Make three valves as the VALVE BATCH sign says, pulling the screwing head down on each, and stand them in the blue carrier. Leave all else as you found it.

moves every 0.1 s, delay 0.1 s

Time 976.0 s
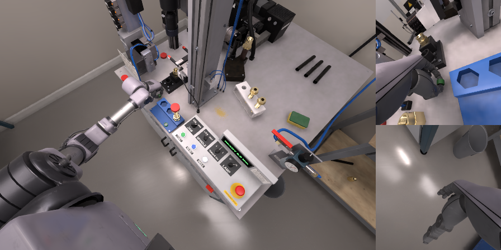C568 R551761144472571436551568553096t515488623i526606624m505606625r484606622l460602603e511644144 L453692377500600500444500417001t515462623i522435625m505456565r488457557l472460552e399637287 E540568

Lt500512501m500500506r500502506l500502505
Lt500507500i500498500m500501505r500501504l500501504
Li500501500m500501504r500500503
L501500500499500501500i500502500
L502496499497500502500
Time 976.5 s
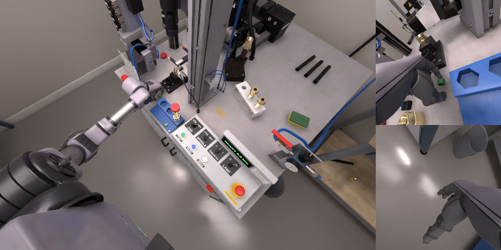C568 R551761144472571436551568553096t515488623i526606624m505606625r484606622l460602603e511644144 L453692377500600500444500417020t514478624i523428626m505457573r489460565l473463559e399637287 E540568

L502491499496499503500
L500492498497499502500
L497495497
L496498496
L496497497
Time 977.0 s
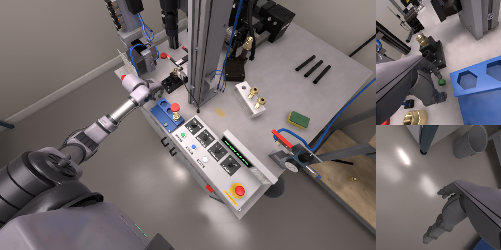C568 R551761144472571436551568553096t515488623i526606624m505606625r484606622l460602603e511644144 L453689376497600496445495417020t514478624i523429626m505457574r489460566l473463559e399637288 E540568

L496497497
L496497497
L496497496
L496498496
L496499497
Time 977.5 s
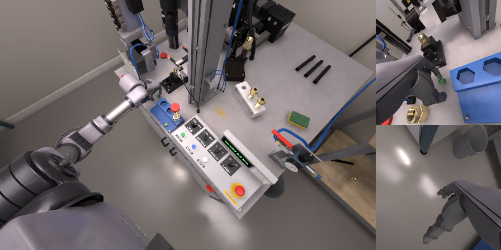C568 R551761144472571436551568553096t515488623i526606624m505606625r484606622l460602603e511644144 L451687374497600496445495417020t514478624i523429626m505457574r489460566l473463559e395635288 E540568

L496500497
L496499497
L496499497
hold
hold
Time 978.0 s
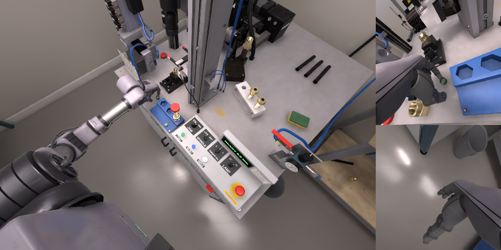C568 R551761144472571436551568553096t515488623i526606624m505606625r484606622l460602603e511644144 L449687372497600496445495417020t514478624i523429626m505457574r489460566l473463559e391633287 E540568

hold
L500493499500502500500
L500486499500505500500
L501488500500511500500
L502493500500516499500
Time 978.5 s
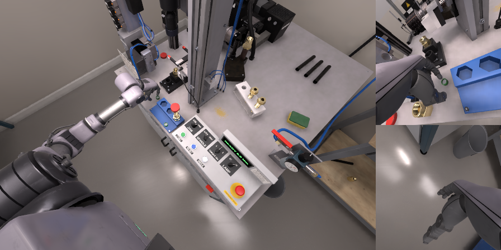C568 R551761144471571436551568553096t515488623i526606624m505606625r484606622l460602603e511644144 L449683372497600496440495420020t514478624i523429626m505457574r489460566l473463559e389631288 E540568

L502497500501518498500
L502500500501516498500
L501501500501509498500
hold
L499500500500501500500
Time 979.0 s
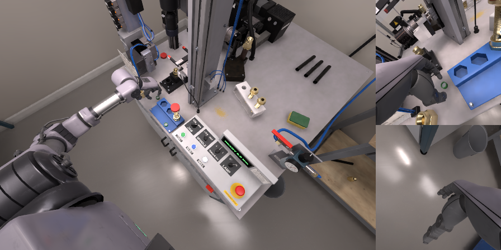C568 R551761144472571436551568553096t515488623i526606624m505606625r484606622l460602603e511644144 L450683372499600499422498437020t514478624i523429626m505457574r489460566l473463559e385626292 E540568

L500500500
hold
hold
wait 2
L500501499
hold
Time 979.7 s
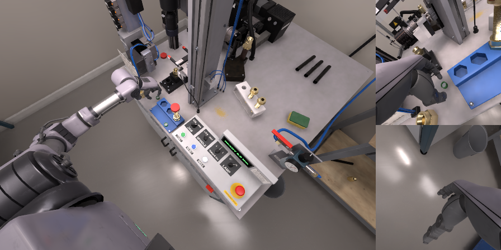C568 R551761144472571436551568553096t515488623i526606624m505606625r484606622l460602603e511644144 L450683372499600498422498437020t514478624i523429626m505457574r489460566l473463559e385626292 E540568

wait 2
Lt500502500i500498500m500500501
Lt500509502i501490502m500499512
Lt501517502i502481502m500488533
Lt501526500i503472499m500458547
Lt501522499i502476497m500445539
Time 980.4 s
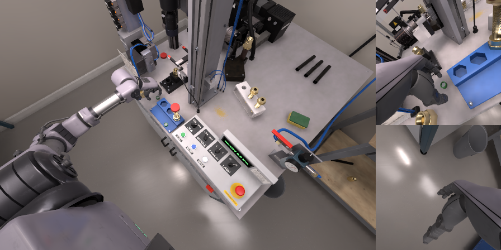C568 R551761144472571436551568553096t515488623i526606624m505606625r484606622l460602603e511644144 L450683372499600498422498437034t515487626i524419628m505456588r489460566l473463559e385626292 E540568

Lm500456517
Lt500509498m500478502
Lm500487499
hold
hold
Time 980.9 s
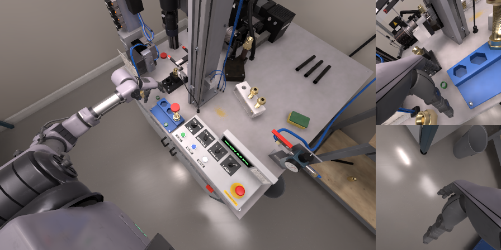C568 R551761144472571436551568553096t515488623i526606624m505606625r484606622l460602603e511644144 L450683372499600498422498437096t515511623i526395624m505399625r489460566l473463559e385626292 E540568

L501499501500501500500t500494501i500503501m500507500
L502499502500503500500t500491501i499507501m500511500
L503499503500505500500t500488501i499509501m500511500
L504498504500505499500t500489500i499510500m500510500
L505498504501505499500t500489500i499510500m500510500
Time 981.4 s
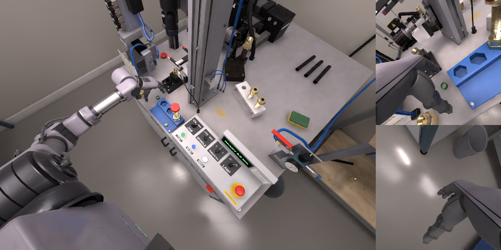C568 R551761144472571436551568553096t515488623i526606624m505606625r484606622l460602603e511644144 L451683373498600498420498441085t515503624i525402626m505404625r489460566l473463559e386626293 E540568

L504499504501505499500t500489500i499510500m500511500
L503500504500504499500t500489500i499510500m500511500
L503501504500504500500t500489500i499510500m500511500
L502503503501503500500t500489500i499511500m500511500
L502505502500502500500t500497500i499510500m500505500
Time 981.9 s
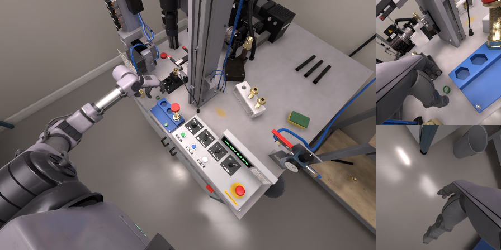C568 R551761144472571436551568553096t515488623i526606624m505606625r484606622l460602603e511644144 L453682375500600499415499448052t515486624i524418626m505420626r489460566l473463559e389626295 E540568

L501507501500502500500t500498500i500505500m500504500
L501508501t500502500m500501500
L500508500t500496499i500502499m500504499r500500499l500500499
L500507500t500499500i500501500m500501500r500500501l500500501
L500504500i500501500r500500501
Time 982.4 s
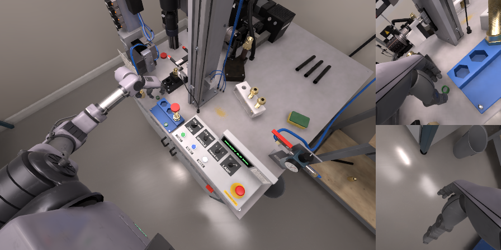C568 R551761144472571436551568553096t515488623i526606624m505606625r484606622l460602603e511644144 L453686376500600500413500450039t515481624i523427626m505428625r489460566l473463559e392629295 E540568

Lt500496500i500503500m500501500r500500499l500499500
Lt500498500i500501500m500499500r500500499
hold
L500502500t499500500i500502500m500502500r500500501
L499509500t500496500i499505500m500505500l500501501
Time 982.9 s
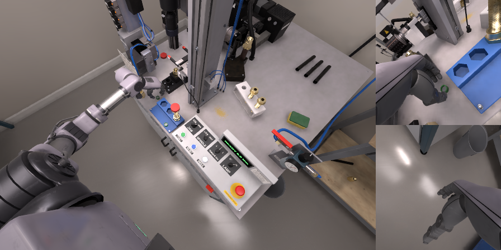C568 R551761144472571436551568553096t515488623i526606624m505606625r484606622l460602603e511644144 L453687376500600500413500450035t515478624i523429625m505428625r489460565l473462559e393629295 E540568

L498515500m500505500
L499513499t500496500i499505500m500505500
L500508500t500496500i499506500m500505500
Lm500505500
Lt500496500i499506500m500505500
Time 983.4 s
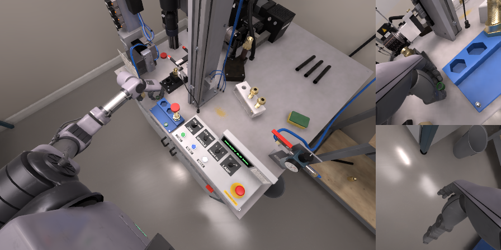C568 R551761144472571436551568553096t515488623i526606624m505606625r484606622l460602603e511644144 L453692376500600500413500450023t515473624i522436626m505435625r489460566l473463560e395631294 E540568

L499501499t500496500i499506500m500505500
Lt500496500i499506500m500505500
L499502499t500501500i500501499m500503500
Lt500495499i500504499m500502499r500500499l500500499
Lt501490497i500506498m500503498r500500497l500500498
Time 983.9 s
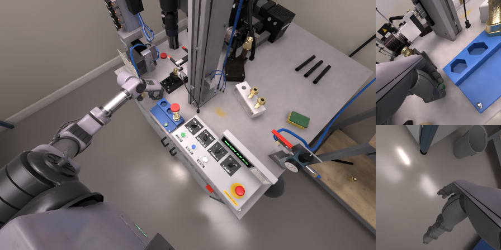C568 R551761144472571436551568553096t515488623i526606624m505606625r484606622l460602603e511644144 L453692376500600500413500450016t515472625i522440626m505441626r489460566l473463560e395631294 E540568

Lt501486496i499507497m500504497l500500497
Lr500500497
L499500499i499508498m500506498r500500497l500500497
L500496499t501488497
L501488500r500500497l500500498
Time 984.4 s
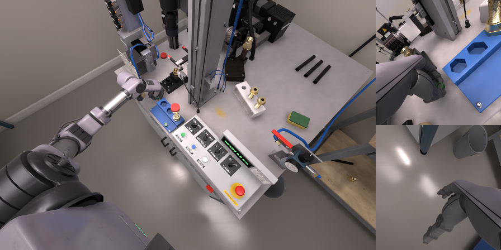C568 R551761144472571436551568553096t515488623i526606624m505606625r484606622l460602603e511644144 L453692376500600500413500450014t515470624i522441625m505441625r489460562l473463557e395631294 E540568

L501480502r500500497l500500498
L505475508501501497500
L511473515502503495500r500499497l500499498
L518470525503504492500
L525468533502503490500
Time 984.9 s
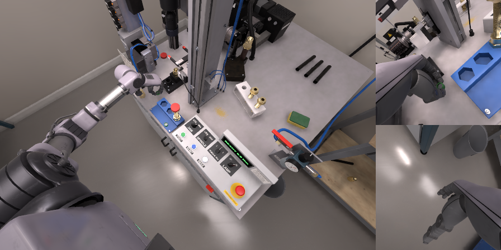C568 R550761144471571436551568553096t515488623i526606624m505606625r484606622l460602603e511644144 L456682379503600501413504452014t515470624i521441626m505441625r488460558l473462554e393627298 E540568

L528469537499501491500r500499499l500499498
L529473536496498493500
L528478533491495496500
L527482530488493499500
L525488525493493505500r500499500l500499500
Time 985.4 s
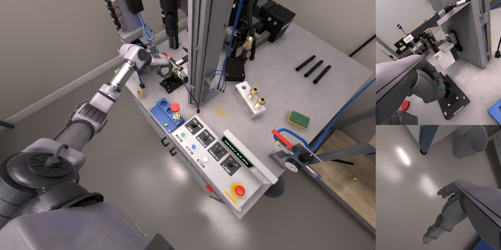C568 R551761144472571436551568553096t515488623i526606624m505606625r484606622l460602603e511644144 L470667397518598496414513450014t515470624i521441626m505441625r488458556l473461551e413625313 E540568

L522493521499494510500
L517499514505496512500
L511504507509500511500
L505510503507501508500
L502513501504500505500
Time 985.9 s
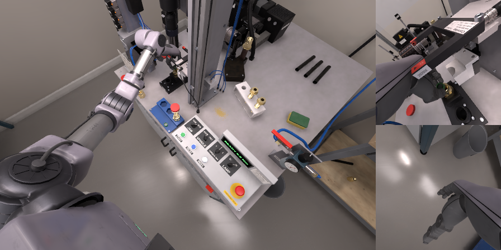C568 R551761144472571436551568553096t515488623i526606624m505606625r484606622l460602603e511644144 L480664406504600496418501443014t515470624i521441626m505441625r488457556l472460551e435622319 E540568

L501508501502500502500
L499503500
hold
hold
L501503500t501491498i500506498m500504498
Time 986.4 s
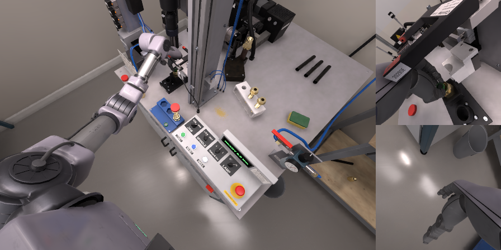C568 R551761144472571436551568553096t515488623i526606624m505606625r484606622l460602603e511644144 L481667407500600500417500444014t515470624i521441626m505441625r488457556l472460551e437623318 E540568

L501505500t500497499i500502499m500501499
Lt500501500i500499500m500499500
L500502499
Li500498500m500499500
Lt501500500i500497500m500498500
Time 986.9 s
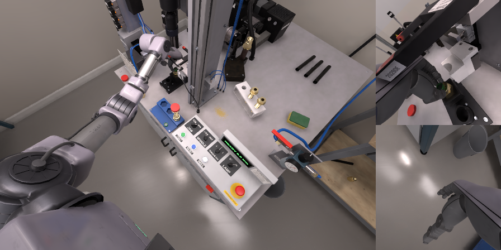C568 R551761144472571436551568553096t515488623i526606624m505606625r484606622l460602603e511644144 L481668407500600500417500444017t514473625i521442626m505440625r488457556l472460551e437623318 E540568

Lt500502499i500495500m500497500
Lt500506499i501489500m500492500r500501503l500501502
Lt500509500i502483500m500489500r500501505l500501504
Lt500509500i502480499m500485500r500501505l500501504
Lt500505501i501492500m500489500r500501505l500501505
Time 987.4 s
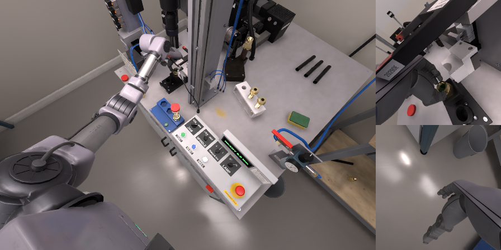C568 R551761144472571436551568553096t515488623i526606624m505606625r484606622l460602603e511644144 L481668407500600500417500444031t515478624i522431625m505433625r488458559l473461553e437623318 E540568

Lt500499500i500503500m500499500r500501505l500501504
L500494500t500496500m500504500r500501504l500501504
L500486499
L500485501498497498500
L499490504496493496500
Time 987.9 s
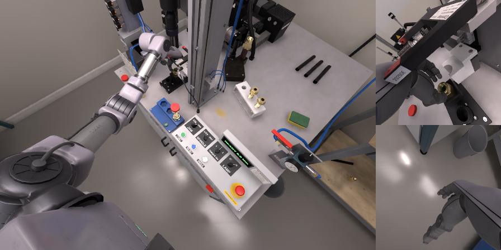C568 R551761144472571436551568553096t515488623i526606624m505606625r484606622l460602603e511644144 L481666406500600500417500444037t515479624i523427625m505428625r489459565l473462559e436623318 E540568

L498491507494489493500
L498490510493486491500
L500486516496487489500
L502481522501490489500
L504479525505494491500
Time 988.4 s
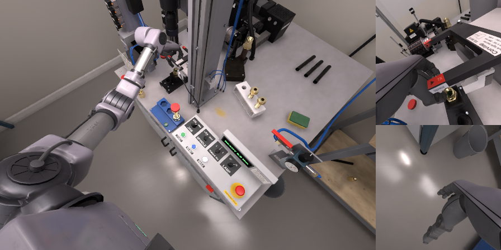C568 R551761144472571436551568553096t515488623i526606624m505606625r484606622l460602603e511644144 L481660411515599492430504429036t515479624i523428625m505428625r489459566l473462560e435619321 E540568

L506478525505498492500
L506483521503500492500
L504488516500500493500
L502494509499499496500
hold
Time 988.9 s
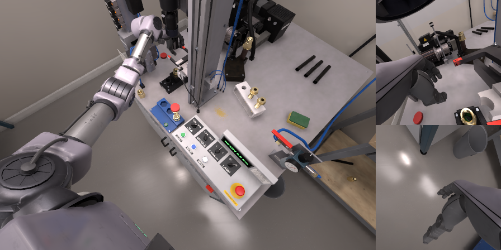C568 R551761144472571436551568553096t515488623i526606624m505606625r484606622l460602603e511644144 L484650423530595497435518426036t515479624i523428625m505428625r489459566l473462560e439609328 E540568

hold
hold
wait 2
L500500500
Lt500505501i500494502m500506497
Lt500514502i501482502m500518484
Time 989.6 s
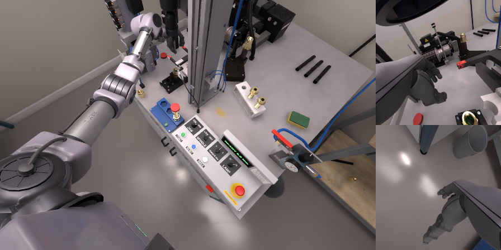C568 R551761144472571436551568553096t515488623i526606624m505606625r484606622l460602603e511644144 L484650424531595497436519425036t515479624i523428625m505428625r489459566l473462560e439608328 E540568

Lt500525501i502477501m500528464
Lt500527498i502478498m500520461
Li501487498m500509469
Lt501510497i501492498m500502487
Li500495499m500501494
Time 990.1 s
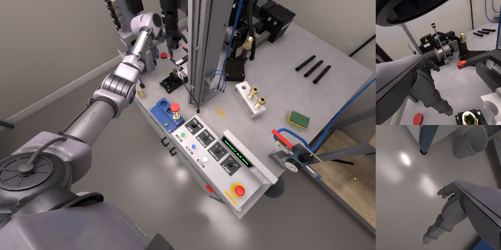C568 R551761144472571436551568553096t515488623i526606624m505606625r484606622l460602603e511644144 L484649424531595497436519425066t515509624i525399626m505456580r489459566l473462560e439608328 E540568

Lm500500496
Lt500501500
hold
hold
L497504495503504504500
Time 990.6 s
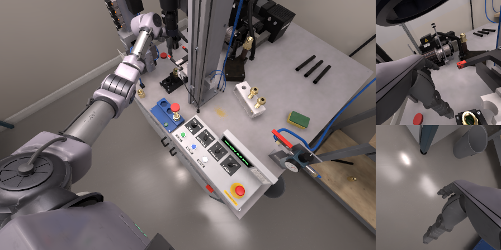C568 R551761144472571436551568553096t515488623i526606624m505606625r484606622l460602603e511644144 L484649424531595497436519425072t515512623i526395625m505456575r489459566l473462560e439608328 E540568

L494509488505509509500
L489517478505515513500
L486522472505519516500
L483524470502518515500
L483523470498515514500
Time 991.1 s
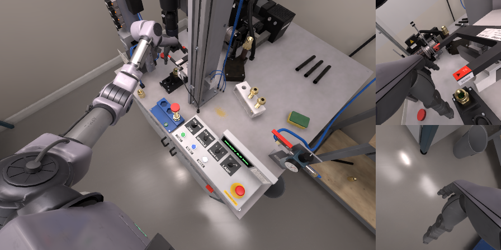C568 R551761144472571436551568553096t515488623i526606624m505606625r484606622l460602603e511644144 L479657414510599501418509444071t515512623i526395625m505456575r489459566l473462560e435615324 E540568

L484518475495507512500
L487512480495499510500
L490507484496491507500
L491504488497486505500
L493502492497485504500
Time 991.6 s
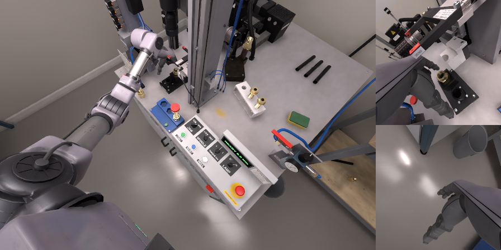C568 R551761144472571436551568553096t515488623i526606624m505606625r484606622l460602603e511644144 L470665402492600494417490445071t515512623i526395625m505456575r489459566l473462560e429623318 E540568

L495500495498487503500
L498500497499492501500
hold
hold
hold
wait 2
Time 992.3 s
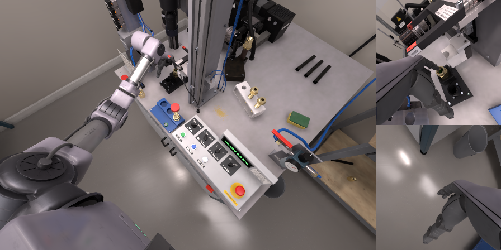C568 R551761144472571436551568553096t515488623i526606624m505606625r484606622l460602603e511644144 L469665400490599490427486433071t515512623i526395625m505456575r489459566l473462560e428626315 E540568

L500501500
L499503500
L498505499
L499506499
L500506500
L500506500
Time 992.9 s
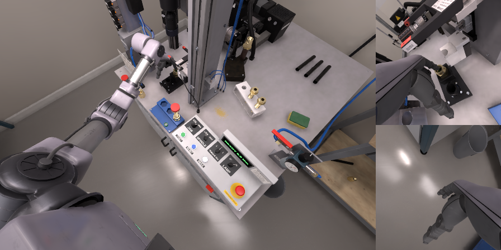C568 R551761144472571436551568553096t515488623i526606624m505606625r484606622l460602603e511644145 L468667399490599490427486433071t515512623i526395625m505456575r489459566l473462560e427627314 E540568

L500506500
L500506500
L500505500
L500504500
L500504500
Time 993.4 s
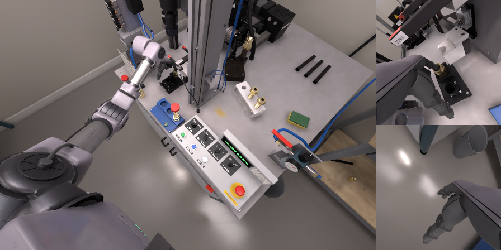C568 R551761144472571436551568553096t515488623i526606624m505606625r484606622l460602603e511644144 L468670400490599490427486433071t515512623i526395625m505456575r489459566l473462560e428627314 E540568

L500504500
L500503500
L500503500
L500504500
L500504500
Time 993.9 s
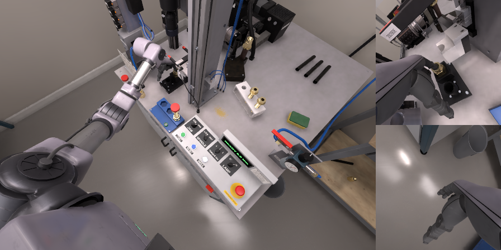C568 R551761144472571436551568553096t515488623i526606624m505606625r484606622l460602603e511644144 L468672400490599490427486433071t515512623i526395625m505456575r489459566l473462560e428628313 E540568

L500503500
L500502500
L500502500
L500502500
L500502500
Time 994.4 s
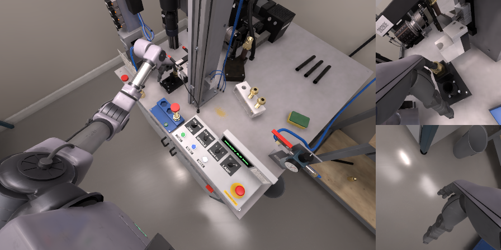C568 R551761144472571436551568553096t515488623i526606624m505606625r484606622l460602603e511644144 L468674399490599490427486433071t515512623i526395625m505456575r489459566l473462560e429628313 E540568

L499502500
L499503500
L500503500
L500503500
hold
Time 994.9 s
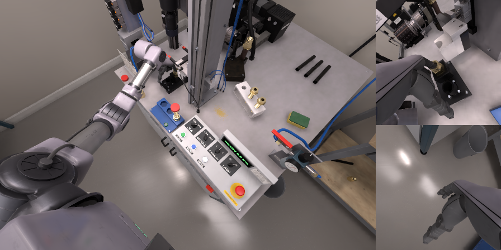C568 R551761144472571436551568553096t515488623i526606624m505606625r484606622l460602603e511644144 L468675400490599490427486433072t515512623i526395624m505456575r489459566l473462560e429628313 E540568

hold
L500501499
hold
L500498500i500501500
L500494500
L500490500
L500488500
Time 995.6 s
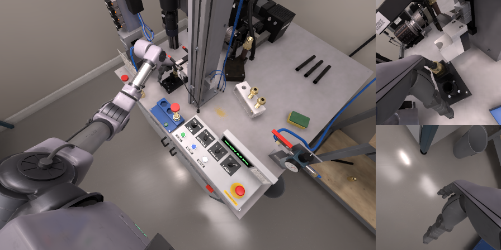C568 R551761144472571436551568553096t515488623i526606624m505606625r484606622l460602603e511644144 L468674399490599490427486433071t515512623i526396625m505456575r489459566l473462560e429628313 E540568

L501486500
L500485500
L500486500
L500487500
L501490500
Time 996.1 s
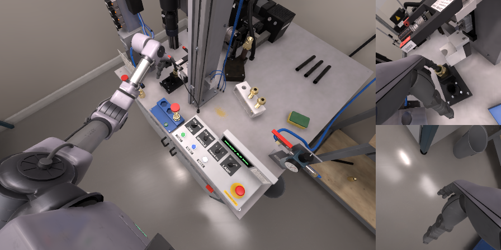C568 R551761144472571436551568553096t515488623i526606624m505606625r484606622l460602603e511644144 L468666399490599490427486433071t515512623i526396624m505456575r489459566l473462560e427627314 E540568

L500494500
L500497500
hold
L500500500
hold
hold
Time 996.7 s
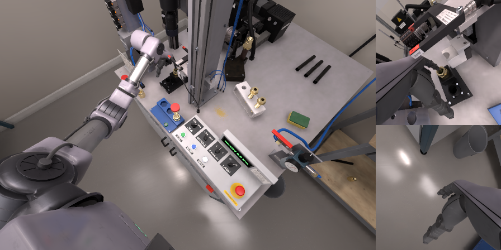C568 R551761144472571436551568553096t515488623i526606624m505606625r484606622l460602603e511644144 L468664399490599490427486433071t515512623i526396624m505456575r489459566l473462560e427626315 E540568

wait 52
L500499500500499500500t500497501i500501501
L500494499500497498500t500492501i499508501
L500489498500493496500t500488501i499512501
L500487498500487493500t500488500i499513500
L501487496499482490500t500489500i499510500
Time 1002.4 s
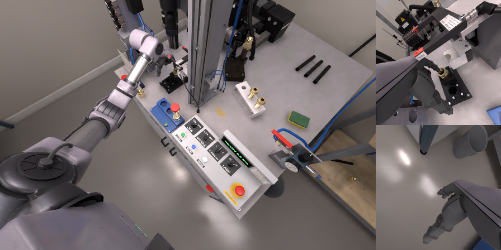C568 R551761144472571436551568553096t515488623i526606624m505606625r484606622l460602603e511644144 L468661399494599490431488429059t515504624i525404626m505456575r489459566l473462560e425626314 E540568

L500488494498478487500t499489500i499510500
L500488492498475485500t500489500i499510500
L500490488498473484500t500488500i499511500
L500491484497472483500t500499500i500501500
L500493481495473482500t500496500i500505500m500500499r500500499l500500499
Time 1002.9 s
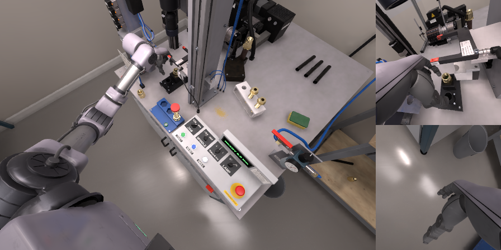C568 R551761144471571436551568553096t515488623i526606624m505606625r484606622l460602603e511644144 L470655395522597490464499407034t515487624i523420626m505456575r489459566l473462560e412629308 E540568

L501494479492474480500t500503500i500502500m500500499r500501500l500500499
L502496474491479480500t500498500i500505500m500501500l500500501
L505497467491484482500t500496500i500503500m500500501r500500501l500500501
L510498457492491484500
L516498449494499486500t500499500
